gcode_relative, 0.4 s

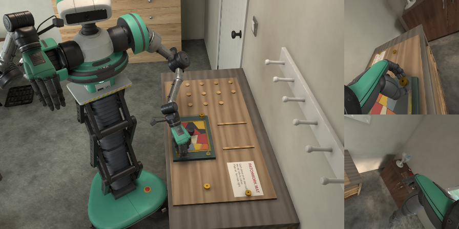R 507 -305 691, 0 0 -100, 100 0 0, 96, tips 15 -12 123, 21 106 124, 4 106 125, -13 107 122, -28 104 102. L 428 181 62, 2 -1 -100, -100 3 -2, 27, tips 16 -26 124, 24 -68 126, 6 -68 126, -10 -41 64, -22 -40 57. Base. Camera 1401 -438 1319, -64 39 -66, 54 84 -4

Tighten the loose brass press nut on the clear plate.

T2 G91 G1 X0.7 Y1.2 Z-0.3 A0.4 B-0.5 C50.9 S26.6
T2 M100 (ring) 0.0 -0.2 1.0
T2 M100 (little) -0.3 0.1 1.1
